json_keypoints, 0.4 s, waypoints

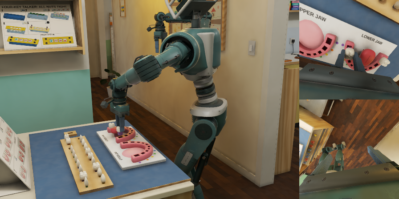R 335 -345 1165, 0 0 -100, 0 -100 0, 110. L 296 355 872, 1 -1 -100, 78 -62 1, 25. Base. Camera -327 1579 1371, 35 -90 -26, -93 -36 -2
{"right": {"points": [334.7, -344.6, 1284.8, 334.7, -279.6, 1164.8, 334.8, -409.6, 1164.8]}, "left": {"points": [295.7, 355.7, 992.5, 314.2, 340.7, 872.7, 278.5, 368.9, 872.3]}, "base": [0.0, 0.0, 0.000]}

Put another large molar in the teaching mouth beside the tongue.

{"left": {"points": [295.1, 355.3, 975.8, 311.3, 342.3, 856.0, 280.0, 366.6, 855.7]}, "base": [0.0, -0.1, 0.000]}
